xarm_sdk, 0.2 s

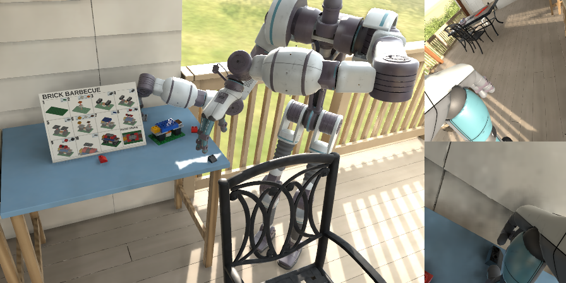R 264 -851 790, -3 -5 -100, -60 -80 6, 27, tips 24 25 133, 25 90 135, 8 54 93. L 682 -127 1126, 0 0 -100, -100 0 0, 119, tips 21 14 152, 30 -130 154, 6 -130 154. Base. Camera 1585 393 1803, -72 -42 -56, -54 84 7
right.set_servo_cartesian([263.7, -851.5, 790.0, 176.6, -0.1, -37.0])
right.set_gripper_position(190)
right.move_thumb(24.0, 25.4, 133.4)
right.move_index(24.7, 90.4, 134.8)
right.move_middle(8.4, 54.3, 92.8)
left.set_servo_cartesian([682.0, -127.1, 1126.4, -180.0, 0.1, -90.0])
left.set_gripper_position(850)
left.move_thumb(21.4, 13.5, 151.9)
left.move_index(29.9, -129.6, 153.6)
left.move_middle(5.8, -130.1, 154.5)
base.move(0.0, 0.0, 0.0)

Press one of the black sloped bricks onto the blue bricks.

right.set_servo_cartesian([263.2, -851.4, 789.5, 176.6, 0.0, -37.0])
right.set_gripper_position(95)
right.move_thumb(24.0, 35.6, 133.4)
right.move_index(25.8, 80.8, 135.4)
right.move_middle(8.4, 54.4, 93.3)
left.set_servo_cartesian([682.1, -127.1, 1126.2, -180.0, 0.1, -90.0])
